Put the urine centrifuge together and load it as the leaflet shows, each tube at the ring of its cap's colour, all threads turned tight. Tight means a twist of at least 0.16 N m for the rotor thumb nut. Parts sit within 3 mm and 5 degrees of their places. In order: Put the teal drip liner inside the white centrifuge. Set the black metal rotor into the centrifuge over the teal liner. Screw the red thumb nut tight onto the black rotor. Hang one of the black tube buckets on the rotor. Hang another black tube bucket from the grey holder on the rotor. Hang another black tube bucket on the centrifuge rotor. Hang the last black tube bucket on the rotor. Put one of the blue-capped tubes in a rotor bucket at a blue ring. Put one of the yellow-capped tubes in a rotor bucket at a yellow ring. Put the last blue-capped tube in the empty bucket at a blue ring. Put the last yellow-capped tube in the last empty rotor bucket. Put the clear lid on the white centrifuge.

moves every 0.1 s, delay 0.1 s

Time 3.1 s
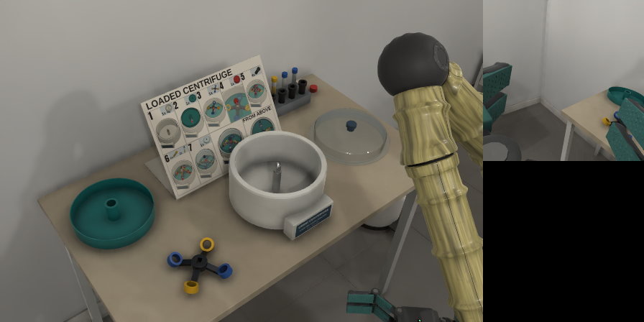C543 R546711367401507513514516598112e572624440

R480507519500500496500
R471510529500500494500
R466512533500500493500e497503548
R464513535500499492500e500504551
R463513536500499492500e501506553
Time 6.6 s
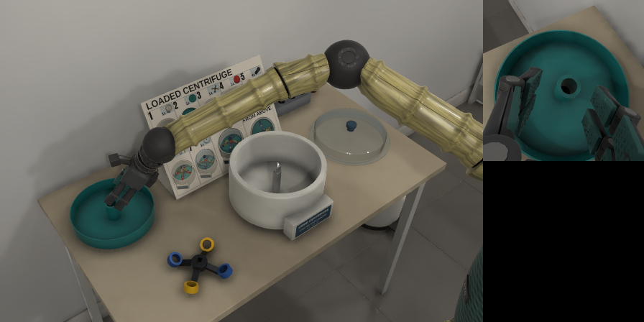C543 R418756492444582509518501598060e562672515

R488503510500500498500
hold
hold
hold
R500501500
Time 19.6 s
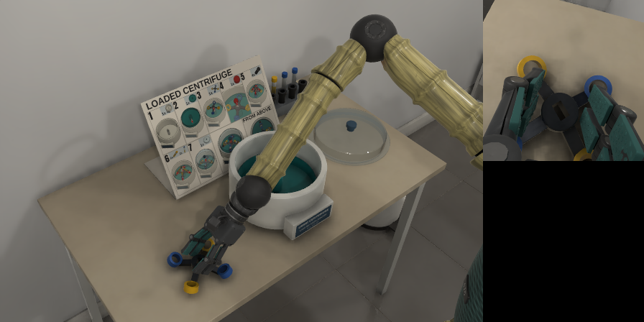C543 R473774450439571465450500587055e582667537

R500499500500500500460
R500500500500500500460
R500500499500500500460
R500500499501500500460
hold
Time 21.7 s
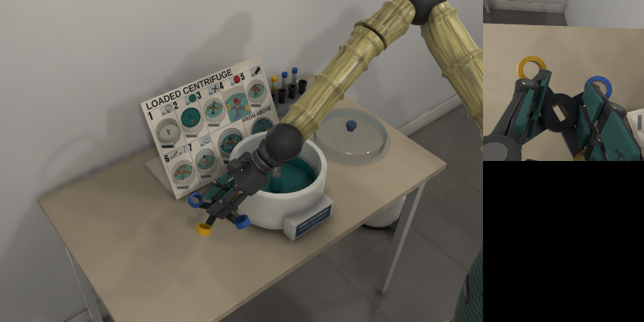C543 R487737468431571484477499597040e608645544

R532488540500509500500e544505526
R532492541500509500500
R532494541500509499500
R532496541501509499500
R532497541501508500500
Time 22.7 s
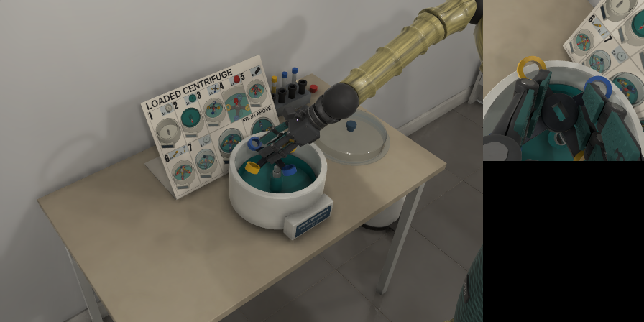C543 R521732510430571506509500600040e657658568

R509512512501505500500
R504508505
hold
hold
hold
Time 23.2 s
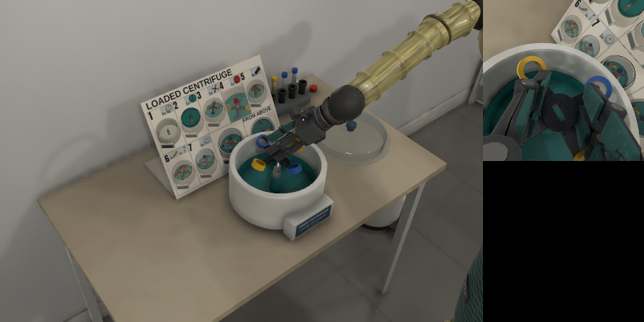C543 R525736515430571511515500599040e663664570

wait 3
R500499499
hold
hold
R500505498500500499500
R501511498
R500516499
R500517499
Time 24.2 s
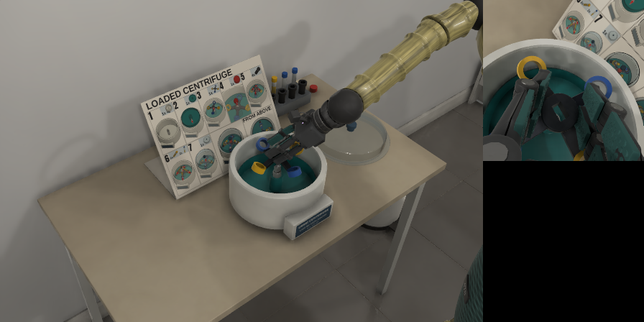C543 R525740514431572511515499599040e662664570

R501515499
R501513499
R500510499
R500508499
R500504500
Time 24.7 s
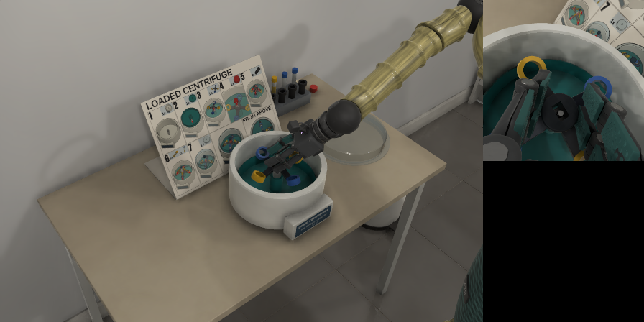C543 R525747514431572511515499599040e659667571

hold
R500504499
hold
hold
R500498499500499500500
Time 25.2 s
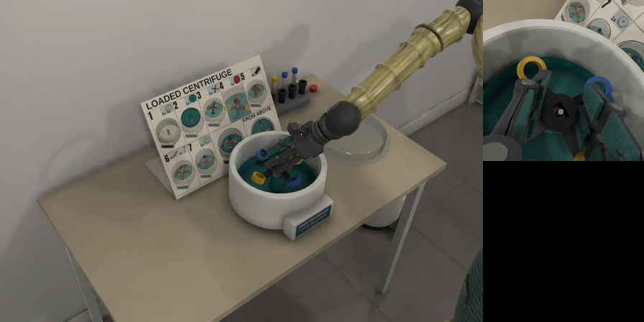C543 R525749515431572511515499599040e659667571

R499498499500498500500
R499498499500498500500
hold
hold
R500502499500501500500
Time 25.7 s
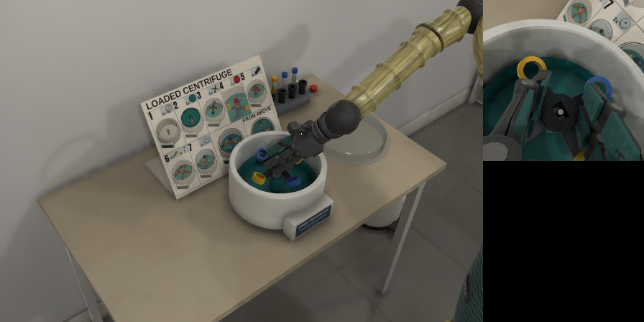C543 R525748515431572509513499599040e659667572

R500506498
R500508498500501500500
R500508498499502500500
hold
hold
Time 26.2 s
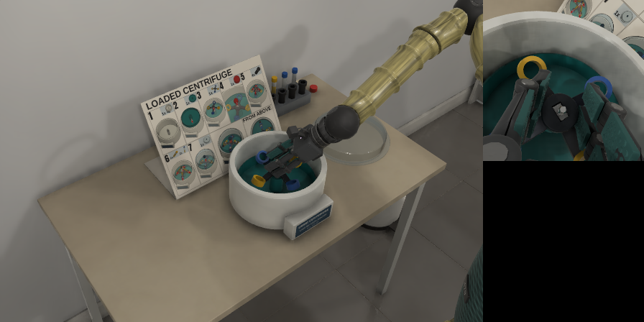C543 R525752515431572511515499599040e657668572

R500501498500500500516
hold
hold
hold
hold
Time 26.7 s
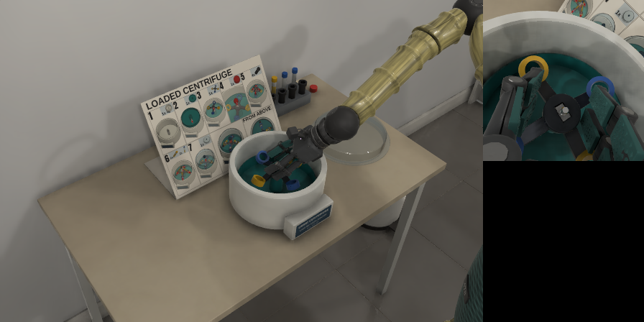C543 R525752514431572511515499599056e657668572

hold
R501487501
R502475505501498499500
R507472519501495496500e528497500
R511478536502493493500e538508504
R515485547502492492500e540518506
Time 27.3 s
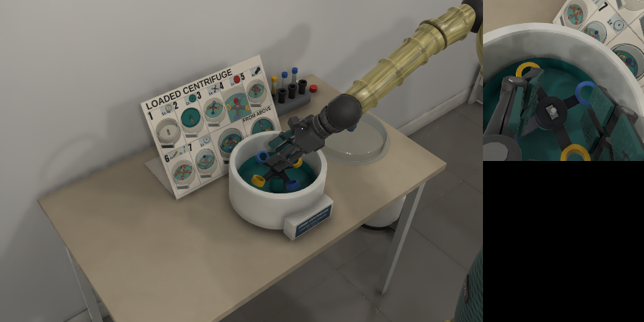C543 R527744518433574509512498599056e664667572

R516491550502492492490e537533509
R516495549503492492500e532554513
R516498550503492492500e525562512
R517500552502492492500e521554508
R517500551502493492500e517538504
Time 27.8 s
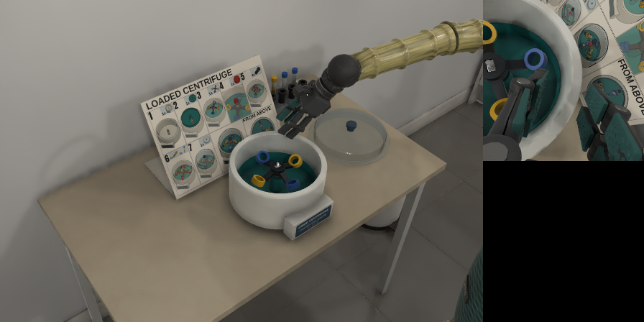C543 R535739544443582503495494600046e683689577

R517500550503493493500e513524501
R516500550503493493500
R516501551503493492500
R516502551503493492500
R517503551503494493500
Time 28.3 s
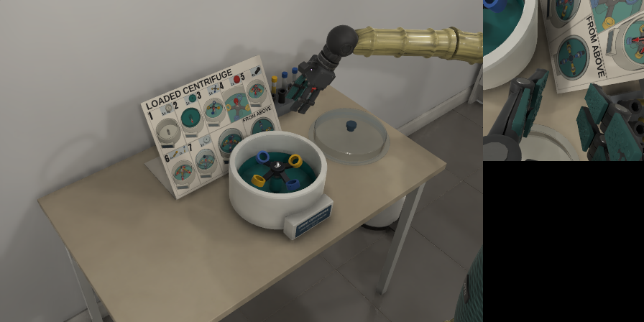C543 R545739571454589498480492598046e690702578

R517503551503494493500
R517504551503493492500e496500501
R516505550503493492500
R516507550504493492500
R516506549504492492500
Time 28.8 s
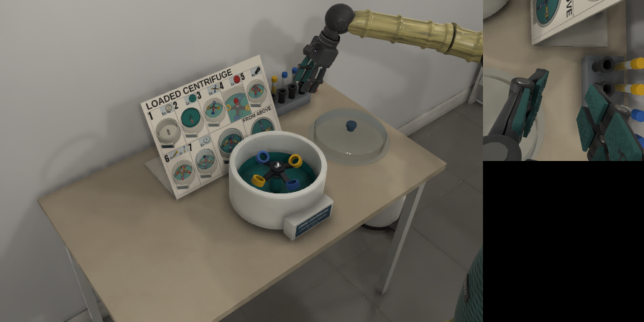C543 R554742599466594495466492594046e690704578

R516509548503492492500
R516512547504492491500
R515515546504492491500
R514518544504491491500
R513524541504491490500
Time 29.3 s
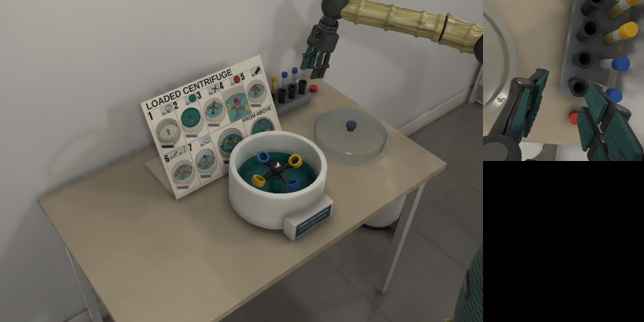C543 R563748627481598495451495587046e683697578

R511529536505491490500
R508532526505491491500
R506533516504492492500
R503527506503495494500
R500519500502497497500
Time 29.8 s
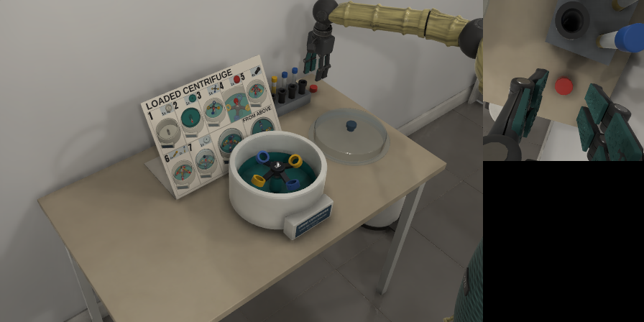C543 R569765645497600498436500577046e671691578

R500509497502498499500
R501502496501499499500
hold
hold
R500500497
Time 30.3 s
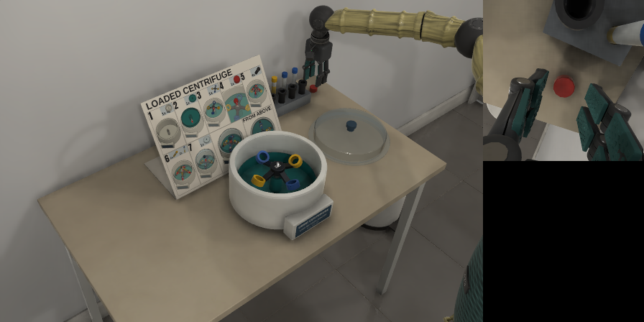C543 R569770646500600500434500575046e669691578

hold
hold
R501501497
hold
hold
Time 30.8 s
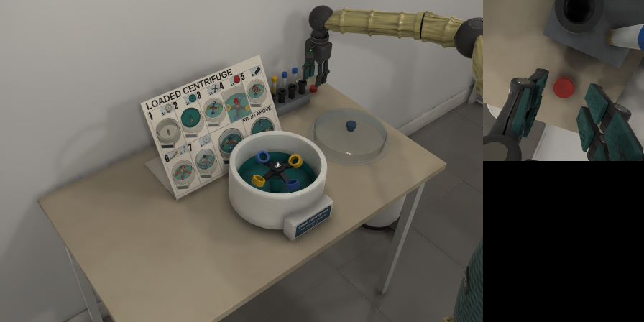C543 R569770646500600500434500575046e669691578

hold
R501509499
R501517500
R501521500
R501519500
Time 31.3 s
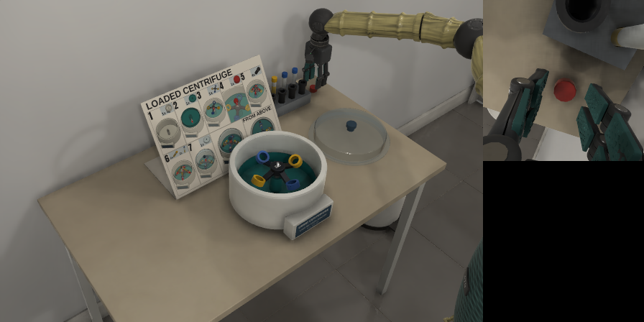C543 R569774646500600500434500575046e668692578

R501516499
R500512498
R500507498
hold
hold
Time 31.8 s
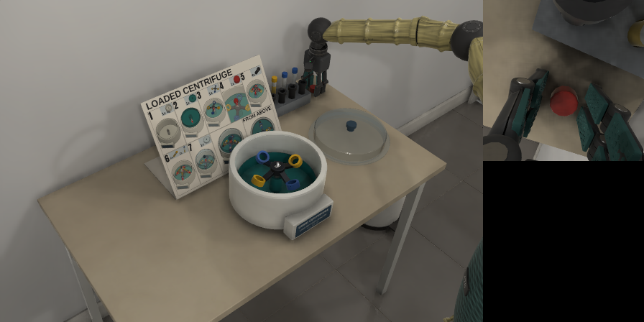C543 R569781646500600500434500575046e666693579

R501499497500500500460
R501500497500500500460
R501500498500500500460
R500499498500500500467
hold
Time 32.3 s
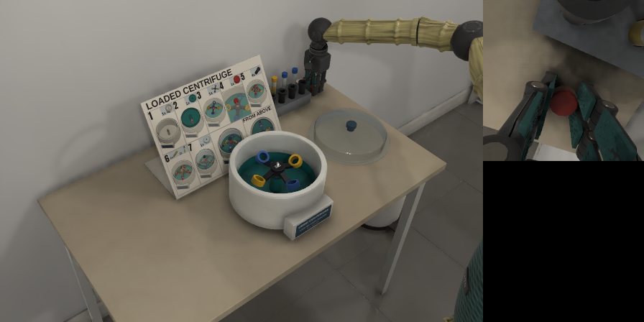C543 R569781646500600500434500575027e667693579

hold
R501500498
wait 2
R501486497500499500500
R501470496500498500500
R500457491499497500500
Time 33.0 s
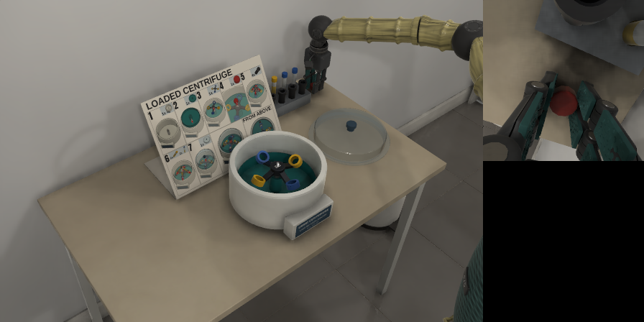C543 R569777646500600500433500574027e668693579

R499451486499495499500
R497451477500493499500
R496454467500493499500
R495462459500493499500
R493469453499493499500
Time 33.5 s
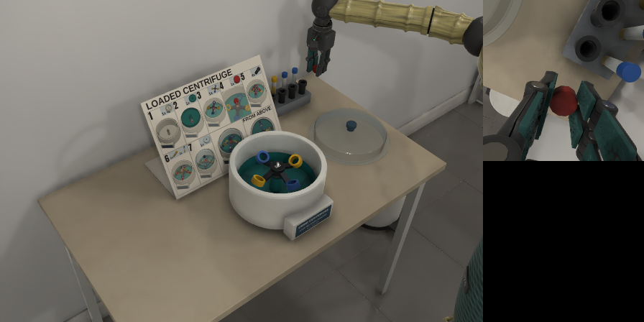C543 R568752636499600501426499567027e674689578

R492479448499493499500
R492485445499494499500
R493492444498494500500
R492496445498494500500
R492499445499495499500
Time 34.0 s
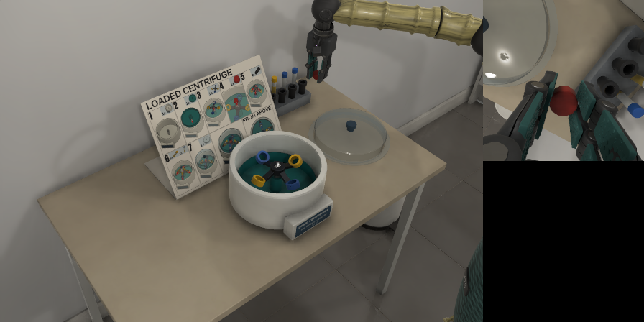C543 R564742608499600501418499558027e680689577

R491500445499495499500
R489500446498495500500
R488500447498495500500
R487500448499494500500
R486501449499494500500
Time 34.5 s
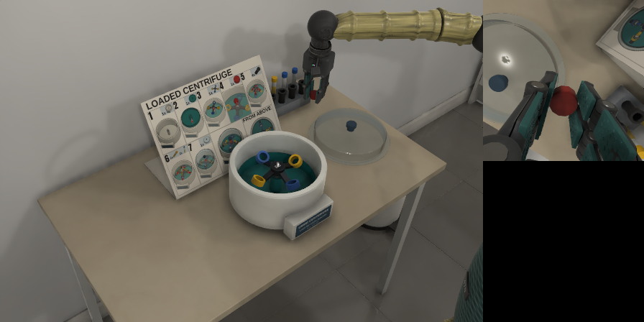C543 R558740577500600501413500550027e677686577

R484501450498495500500
R482501451498495500500
R480500452498495500500
R477498450499495500500
R474496448499495501500
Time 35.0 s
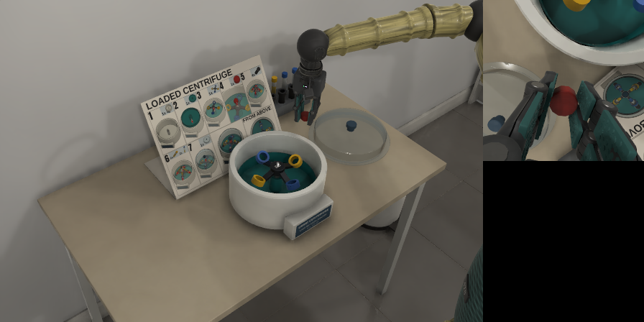C543 R548739551501600500409501541027e666675574

R472497448499494501500
R472499450499494500500
R472502452500494500500
R474507455499495500500
R476510459499495501500
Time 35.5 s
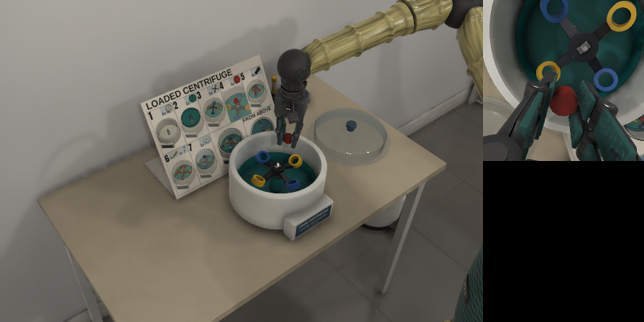C543 R533738525501600501405500531027e645661567

R484513471499496501500
R491515484499497500500
R496510494499498500500
R499504498
hold
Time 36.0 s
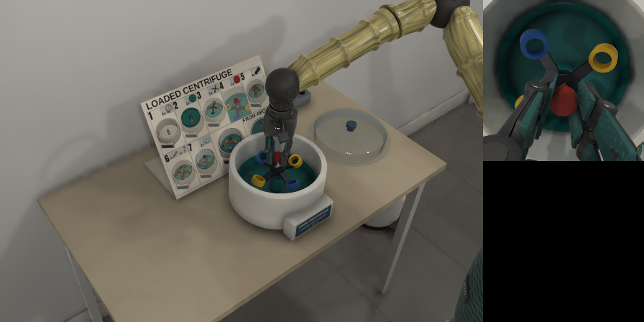C543 R526744515500600499403501526027e632658562

hold
hold
hold
R500499500
R500499501
hold
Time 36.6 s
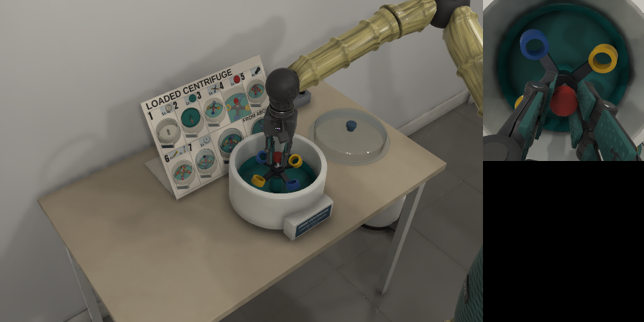C543 R526744515500600499403500525027e632658563

hold
hold
R500504499501500501500
R501508499
R501508499
R501506500
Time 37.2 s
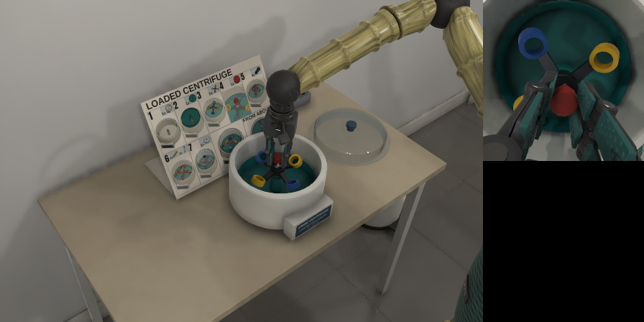C543 R527746515500600500403499525027e632658563

R501506500
R500506500501500500500
hold
hold
R500501500500522500500
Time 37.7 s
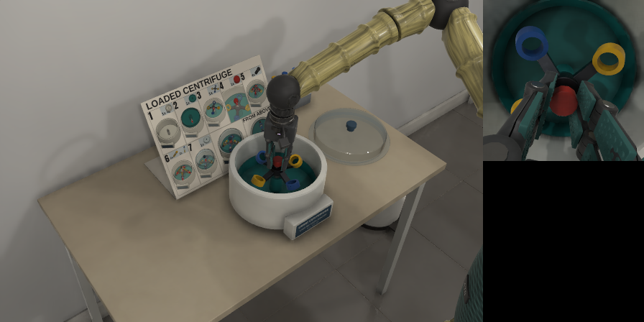C543 R527748515500600501403499525027e632659563

R500501500500543501500
R500501500500551501500
R500501500500552501500e500490495
R500501500500552501500
R500501500500552501500
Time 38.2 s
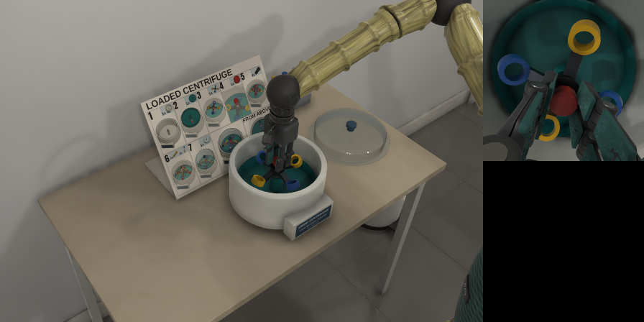C543 R527748515500600500443499582027e631654561

R500501500501553501500
R500501500501553501500
R500501500501554501500
R500501500501554501500
R500501501501554501500
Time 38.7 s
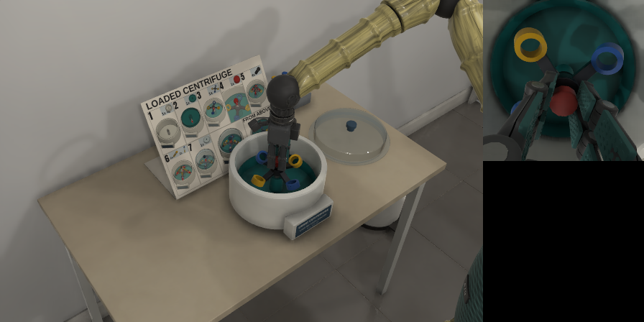C543 R527748515500600500538500593027e630646555

R500501501500554501500
R500501501500554501500
R500500501501554501500
R500500501501555501500
R500500501500555501500
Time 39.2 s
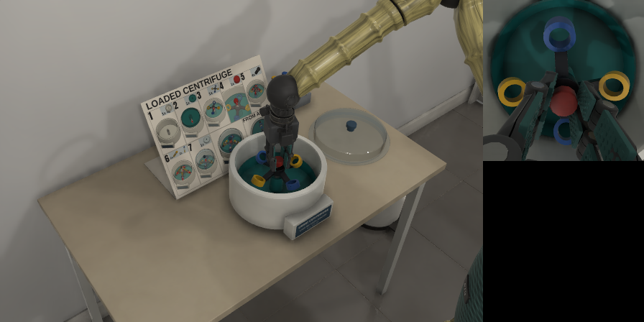C543 R527749514499600500599500517027e627634546

R500500501500554501500
R500500501501553501500
R500500501501538501500
R500500501501517500500
hold
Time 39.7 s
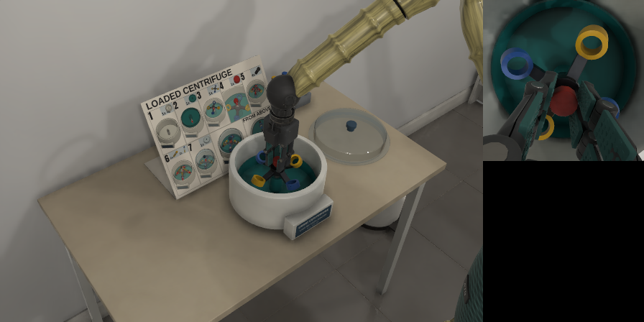C543 R527749514499600500573500431027e623623533

hold
R500500501501499500510
hold
hold
hold
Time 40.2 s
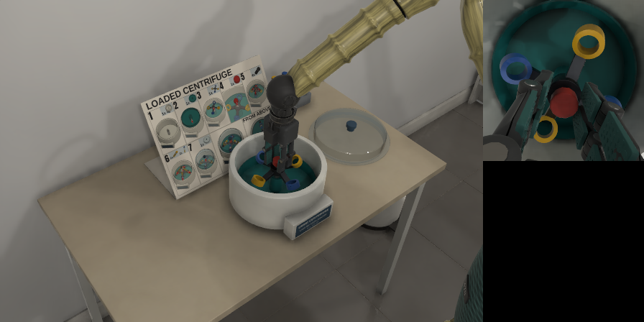C543 R527749515500600500570501429037e623622532

R500499499500493500500
R500499499500474500500
R500500500500456500500
R500501500500448499500
R500501500500447499500
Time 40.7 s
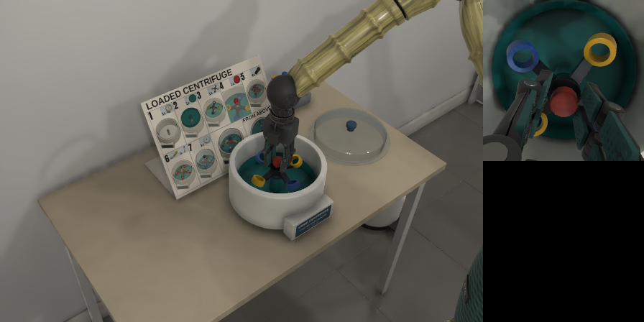C543 R527748515499600501591501458037e625627538

R500500499500448500500
R501500499500448500500
R500500499500448499500
R500500499500448499500
R500500499500447500500
